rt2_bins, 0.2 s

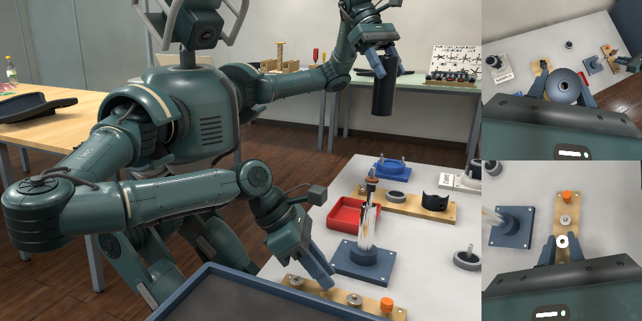R 469 -252 833, 62 15 -77, 25 -97 2, 23. L 472 182 1116, 53 -37 -76, -57 -82 0, 49. Base. Camera 610 -804 1245, -45 82 -35, 88 47 -1

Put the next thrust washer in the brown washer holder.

0 128 128 126 128 128 128 205 128 128 128 128 128 128 167 128 128 128
